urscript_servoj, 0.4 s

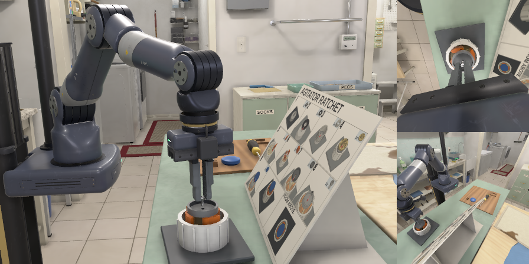R joints 56 59 41 0 80 -162, 413 -514 988, 1 0 -100, 96 28 1, 9. Torso joints 528. Base. Camera 377 -1206 1269, 5 97 -23, 100 -6 -3
servoj([0.9705, 1.0252, 0.7140, 0.0044, 1.3979, -2.8310])
rq_move(234)
set_torso([0.528])
set_base([0.000, 0.000, 0.0000])

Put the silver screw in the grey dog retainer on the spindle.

servoj([0.9696, 1.0311, 0.7308, 0.0046, 1.3745, -2.8303])
rq_move(255)
